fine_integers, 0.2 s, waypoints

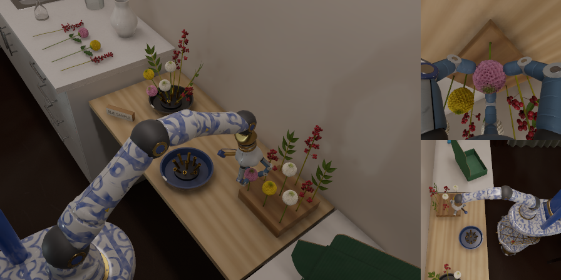R 678 -32 936, 17 -16 -97, 95 27 12, 42, tips 0 -32 134, 24 14 132, -24 14 132. Base. Camera 39 -532 1911, 46 53 -72, 79 -60 6
67763,-3192,93562,17648,23107,-421,4218,0,-3169,13371,2402,1385,13224,-2424,1373,13228,0,0,0

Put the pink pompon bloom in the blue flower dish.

67775,-3187,97149,17657,23111,-435,2737,0,-2987,13257,2078,1208,13086,-2101,1199,13093,4,5,0
